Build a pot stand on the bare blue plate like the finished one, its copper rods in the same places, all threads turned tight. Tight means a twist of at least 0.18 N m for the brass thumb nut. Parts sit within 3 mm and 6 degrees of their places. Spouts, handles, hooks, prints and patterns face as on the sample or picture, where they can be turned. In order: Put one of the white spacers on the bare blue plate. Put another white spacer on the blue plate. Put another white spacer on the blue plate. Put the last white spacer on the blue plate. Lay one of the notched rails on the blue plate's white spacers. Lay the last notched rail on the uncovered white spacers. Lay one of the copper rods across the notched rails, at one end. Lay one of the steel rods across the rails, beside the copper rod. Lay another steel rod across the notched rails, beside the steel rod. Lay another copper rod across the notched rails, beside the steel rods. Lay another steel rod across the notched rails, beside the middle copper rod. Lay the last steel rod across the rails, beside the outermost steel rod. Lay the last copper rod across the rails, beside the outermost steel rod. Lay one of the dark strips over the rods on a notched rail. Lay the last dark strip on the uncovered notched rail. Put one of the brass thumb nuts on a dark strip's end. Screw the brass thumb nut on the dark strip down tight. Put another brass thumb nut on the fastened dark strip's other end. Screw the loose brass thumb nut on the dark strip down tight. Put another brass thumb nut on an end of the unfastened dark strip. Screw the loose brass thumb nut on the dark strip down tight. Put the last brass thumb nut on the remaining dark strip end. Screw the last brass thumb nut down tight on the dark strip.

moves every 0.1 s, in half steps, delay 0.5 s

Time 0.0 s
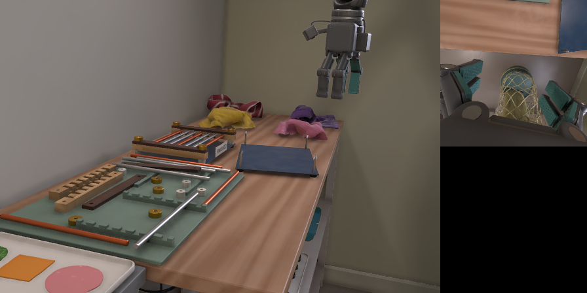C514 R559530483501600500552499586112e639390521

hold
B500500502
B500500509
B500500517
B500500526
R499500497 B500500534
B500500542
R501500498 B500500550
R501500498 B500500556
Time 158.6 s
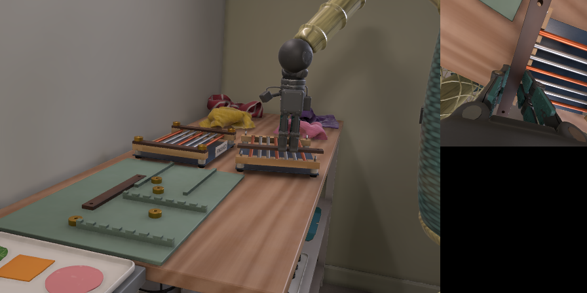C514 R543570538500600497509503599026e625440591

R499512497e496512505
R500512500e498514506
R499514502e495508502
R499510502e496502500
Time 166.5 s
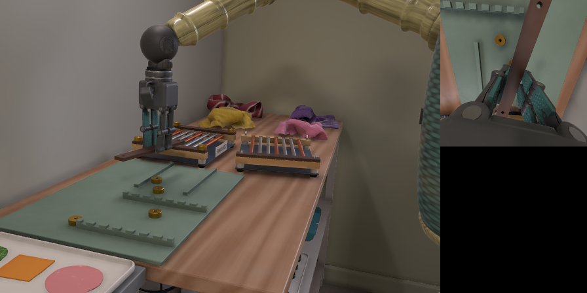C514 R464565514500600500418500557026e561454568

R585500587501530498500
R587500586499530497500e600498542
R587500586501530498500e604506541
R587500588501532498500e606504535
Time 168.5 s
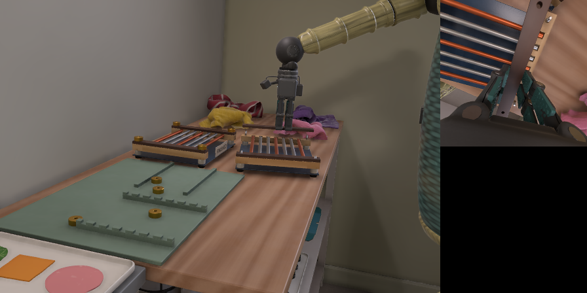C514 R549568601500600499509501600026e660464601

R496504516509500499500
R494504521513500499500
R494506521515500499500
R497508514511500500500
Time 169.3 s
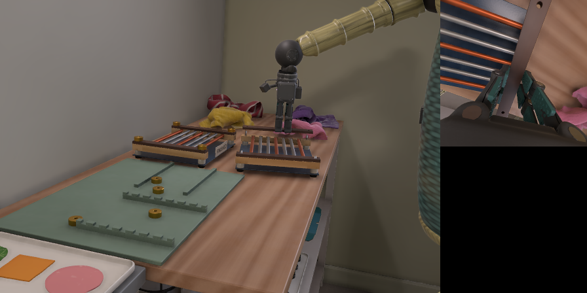C514 R548571606501600509510491599026e657462600

R499512497
R499510497
R501506498
R501504498491500501500
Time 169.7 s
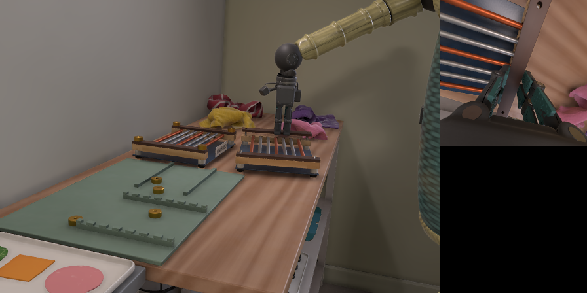C514 R548573607501599511510489599026e656462601

R500502500485500501500
R499502502487500501500
R499502502493500502500
R500502500496500500500
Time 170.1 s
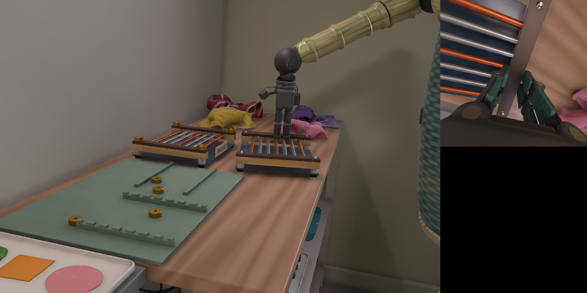C514 R548576606501599511510489599026e655463601

hold
hold
R504500500
R510500497
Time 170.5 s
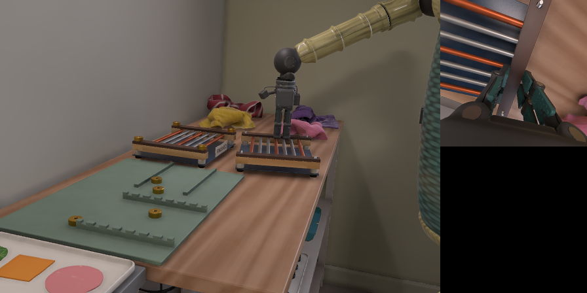C514 R548576607500600501510499600026e656466602

R513500499
R516500497
R514500497
R511502498
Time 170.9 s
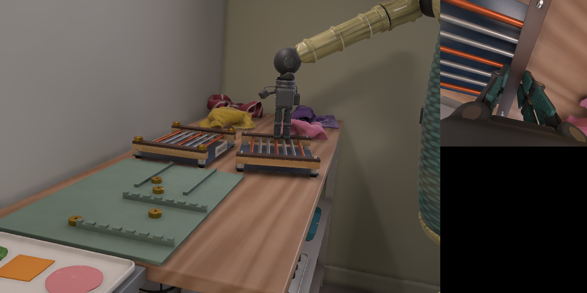C514 R549576607500600500510500600026e657466602

R511502498
R507502498
hold
hold
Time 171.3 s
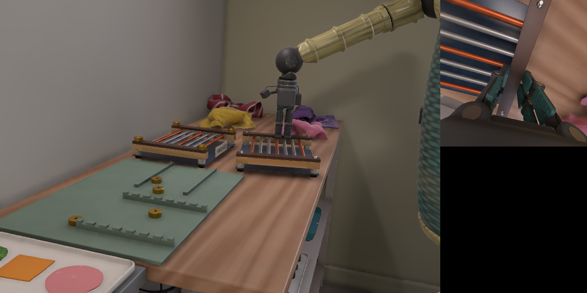C514 R550576607499600500511500599026e659467602

R505502498
R503502497
hold
R501500498
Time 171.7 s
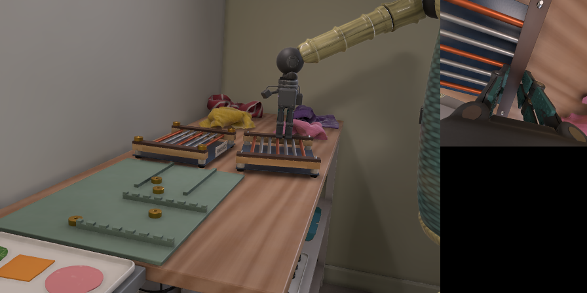C514 R550576607500600500511500599026e659467601

hold
hold
R503500499500498500510
hold
hold
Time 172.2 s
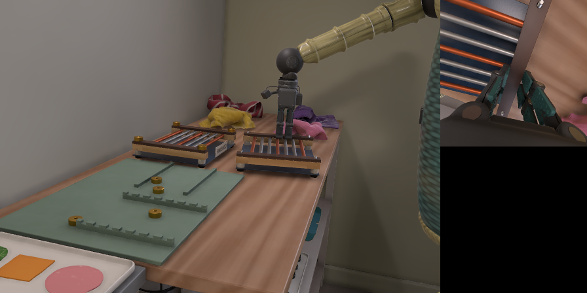C514 R550576607500600500511500599026e659466601

hold
R499486497e506504500
R499466497e516500497
R490456486500498500500
R472456462500496500500
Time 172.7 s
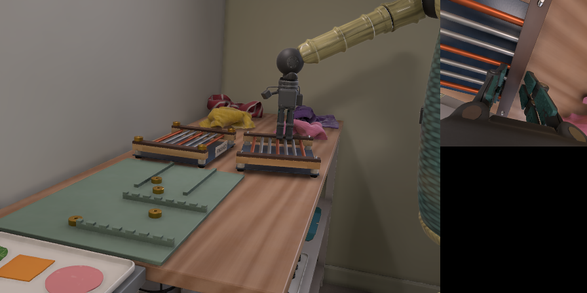C514 R551576607500600500511500599036e659467601

R451468437501494498515
R435482416501494498500e425460495
R427492404500492500500e415462494
R428498402499492502500e404466490
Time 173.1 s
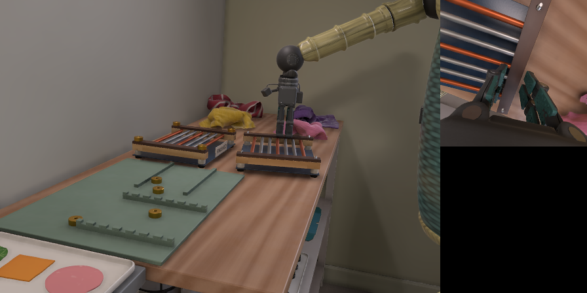C514 R550572607500600500510500599036e661466601

R427498404499492502500e403464485
R428500402500492500500e398470481
R425500404500492500500e399476479
R426498402497492501500e398478475
